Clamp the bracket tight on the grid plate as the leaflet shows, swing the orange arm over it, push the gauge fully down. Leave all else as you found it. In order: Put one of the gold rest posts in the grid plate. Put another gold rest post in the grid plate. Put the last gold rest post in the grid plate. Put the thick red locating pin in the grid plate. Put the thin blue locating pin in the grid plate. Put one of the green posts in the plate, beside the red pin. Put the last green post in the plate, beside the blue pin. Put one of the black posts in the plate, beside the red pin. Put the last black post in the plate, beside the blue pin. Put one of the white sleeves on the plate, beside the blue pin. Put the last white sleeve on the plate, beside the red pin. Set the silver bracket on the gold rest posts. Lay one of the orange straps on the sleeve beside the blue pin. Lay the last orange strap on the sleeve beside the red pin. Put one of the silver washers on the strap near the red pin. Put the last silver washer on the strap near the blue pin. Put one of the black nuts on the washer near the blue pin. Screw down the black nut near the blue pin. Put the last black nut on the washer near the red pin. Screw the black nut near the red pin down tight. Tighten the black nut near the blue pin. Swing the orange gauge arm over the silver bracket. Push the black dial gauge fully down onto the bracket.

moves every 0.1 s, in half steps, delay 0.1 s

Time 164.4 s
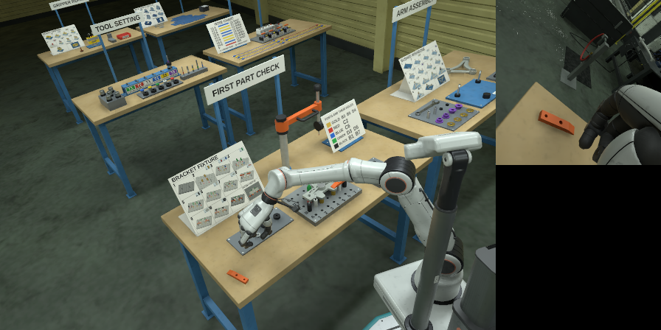C535 R467775505490599510419498441022t524536655i524597656m509562605r486557594l470556585e591689483

R423510429502466505500
R432528438500470504500
R451560454500478504500
R472584475498488504500
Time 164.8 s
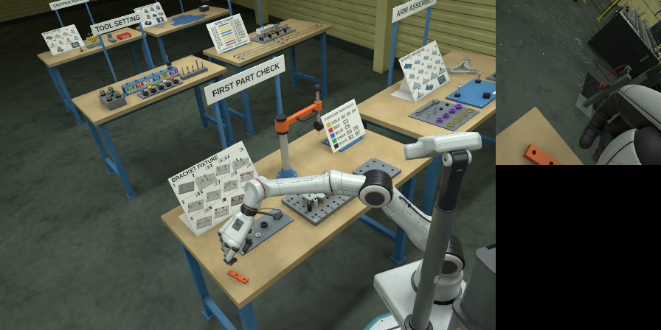C535 R449779489486599508438498421022t524536655i524597656m509562605r486557594l470556585e572703483

R489580490498496504500
R498564499
R502544501
R504528502
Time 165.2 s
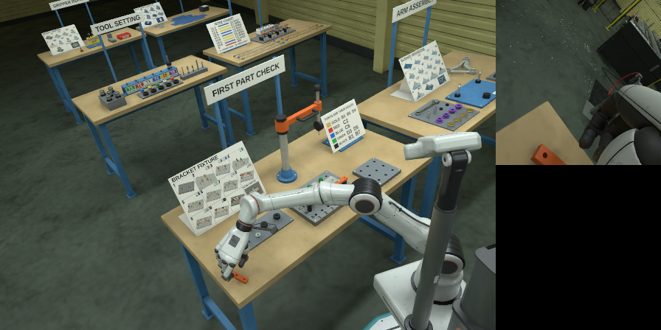C535 R446794486485599508441497419022t524536655i524597656m509562605r486557594l470556585e569707484

hold
R503500499
hold
hold
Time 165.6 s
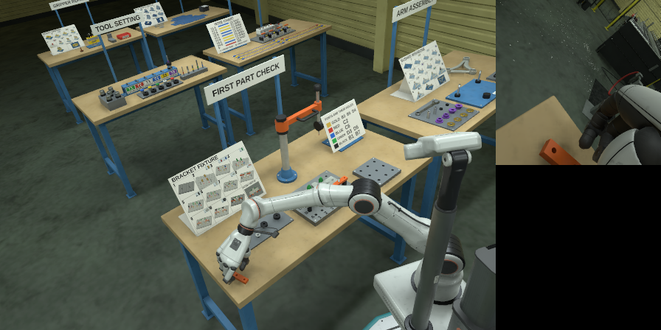C535 R446797487484598507441496419022t524536655i524597656m509562605r486557594l470556585e568707484

R500500500
R497504501
R497506501
R500508500
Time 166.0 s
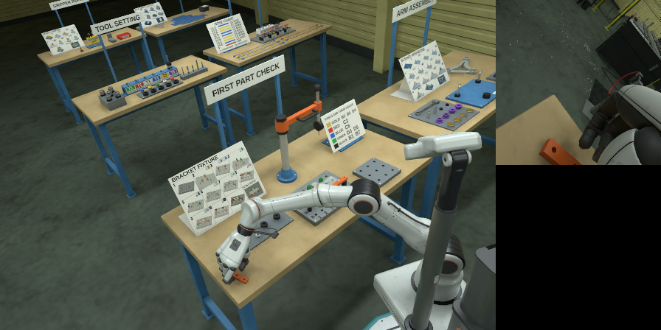C535 R446799487484598507441497419022t524536655i524597656m509562605r486557594l470556585e568708484

R501508498
R503510499
R503510499
R502510501
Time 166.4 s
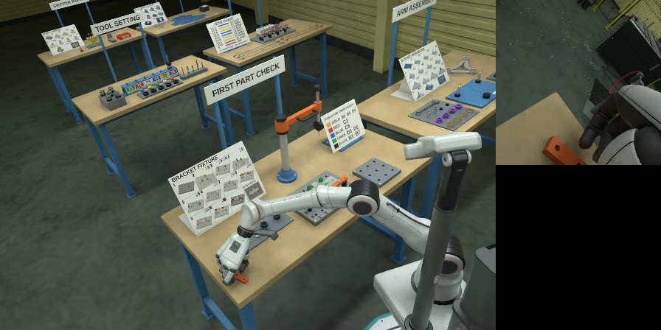C535 R446801487484598507441496419022t524536655i524597656m509562605r486557594l470556585e567709484

R502508501
R503506499
R503506499
R503498499
hold
Rt501499501i500499500
hold
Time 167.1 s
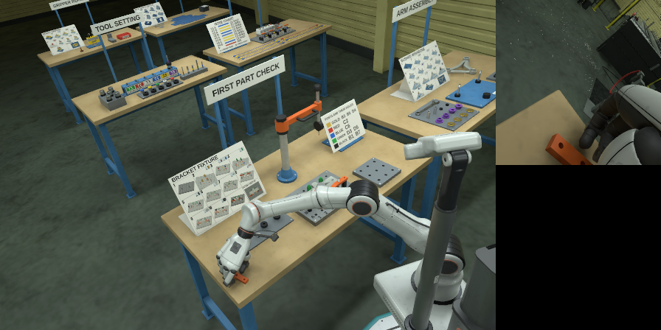C535 R446802487484598507441497419021t524537655i524596656m509562605r486557594l470556585e567709484

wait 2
R501498498t501503500i500497500
Rt501505500i501495500
hold
Ri500495500
Ri500496500
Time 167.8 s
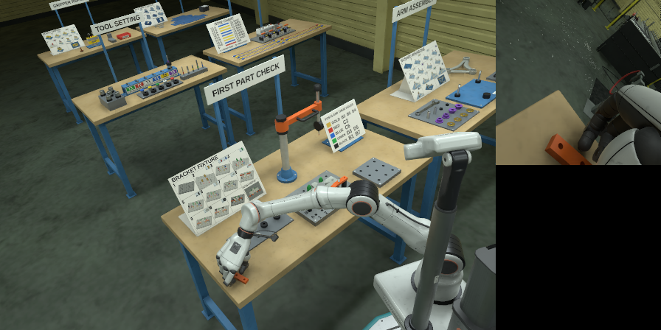C535 R446802487484598507441497419015t525541654i525592656m509562605r486557594l470556585e567709484

Rt500501500i500495500
Rt500502500i501495500
Rt500503500i501495500
Rt500504500i501495500
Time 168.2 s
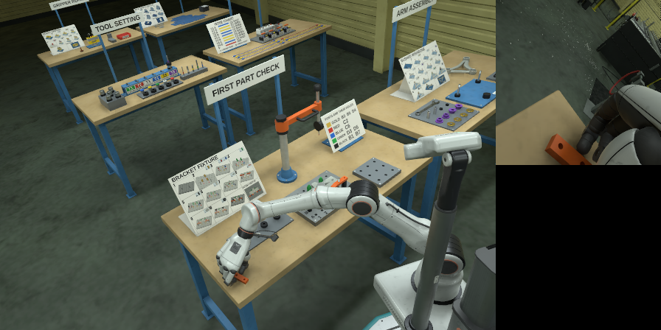C535 R446802487484598507441497419011t525542654i525587656m509562605r486557594l470556585e567709484

Rt500499500i500495500
Rt500501499i500499499
Rt501507497i501494497m500500497r500500497l500500498
Rt501513495i502490494m500499495r500500496l501500496
Rt501515494i502488493r500500496
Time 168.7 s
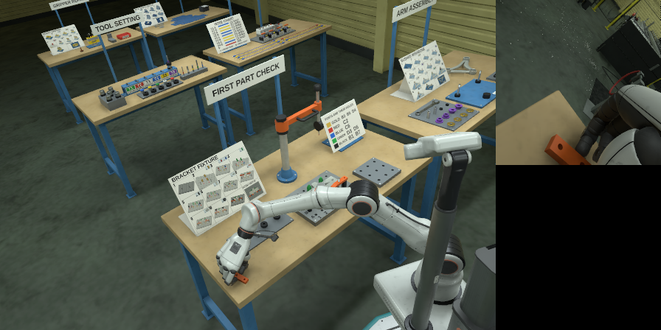C535 R446802487484598507441497419008t525544654i526583656m509562605r486557593l470556584e567709484

Rm500500495r500500496l501501496
Rt501515495i502486494m500500495r500500496l501501496
Rr500501496
Rt502515494m500500496r500501496l500501497
